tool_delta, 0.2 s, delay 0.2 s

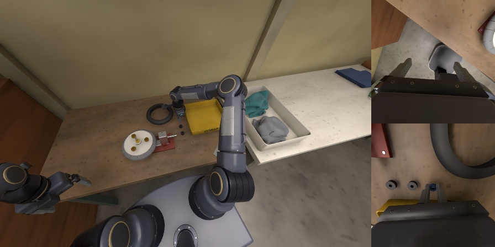R -47 683 545, 0 100 0, -35 0 94, 16. L -418 517 57, 0 100 0, 73 0 68, 110. Base. Camera 1508, 0 80 59, 100 0 0

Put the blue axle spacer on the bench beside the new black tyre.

R499500513500500500484 L500500500500500500500
